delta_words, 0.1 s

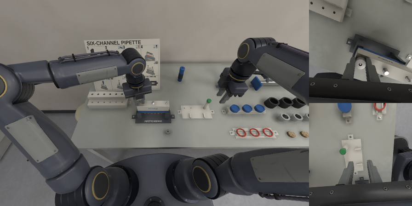R 293 432 327, 0 100 0, 1 0 -100, 30. L -71 477 336, 0 100 0, 96 0 28, 22. Base. Head -6 55. Camera 1408, 0 82 57, 100 0 0

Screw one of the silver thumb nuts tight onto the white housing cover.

R left 15 down 9 near 5 ccw 4 open 12 L near 1 tipaway 0 open 20 B500500500 E500500
